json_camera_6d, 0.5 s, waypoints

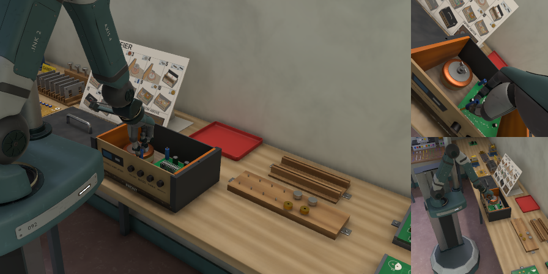R -182 37 1191, -8 90 42, 49 -33 80, 1, tips 15 35 124, 16 58 126, 7 44 66. Base. Camera 722, 5 -88 -48
{"arm": {"position": [-0.182, 0.037, 1.191], "rotation": [-0.865, -0.272, 0.421, 0.495, -0.330, 0.804], "gripper": 0.001, "thumb": [0.015, 0.035, 0.124], "index": [0.016, 0.058, 0.126], "middle": [0.007, 0.044, 0.066]}, "base": [0.000, 0.000, 0.000]}

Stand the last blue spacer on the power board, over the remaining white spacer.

{"arm": {"position": [-0.182, 0.050, 1.199], "rotation": [-0.864, -0.274, 0.422, 0.477, -0.184, 0.859], "gripper": 0.000, "thumb": [0.016, 0.040, 0.123], "index": [0.016, 0.054, 0.124], "middle": [0.007, 0.044, 0.067]}, "base": [0.000, 0.000, 0.000]}
